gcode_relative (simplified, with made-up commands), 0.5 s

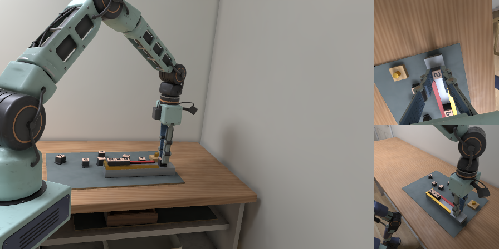R 568 -173 68, 0 -1 -100, -82 -58 0, 22. Camera -541 -471 482, 95 20 -25, 23 -96 12

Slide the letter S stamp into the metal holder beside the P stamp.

G91 G1 X-22.1 Y31.7 Z-0.8 A0.0 B0.0 C0.0 S12.4
